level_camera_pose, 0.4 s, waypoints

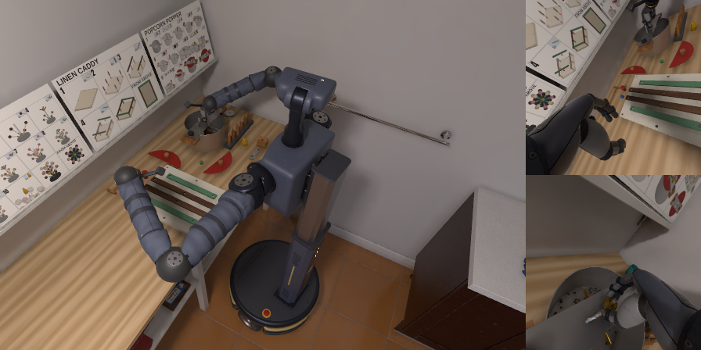R -234 1094 1339, -10 99 6, -17 -8 98, 20, tips 16 29 125, 24 63 125, 7 65 125, -10 43 56, -22 42 51. L -391 967 749, 0 100 0, 39 0 -92, 41, tips 16 -19 124, 24 -75 125, 6 -75 125, -10 -41 66, -21 -39 60. Base. Camera 2090, 5 75 66, 100 -7 0
R442774585490599506483492598020t500500500i500500500m500500500r500500500l500500500 L402742437500600500539500408041t500500500i500500500m500500500r500500500l500500500 B500500500

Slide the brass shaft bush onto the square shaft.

R441773585490599506483492598006t502523493i498488496m499488496 Li499499499r500500499l501500499
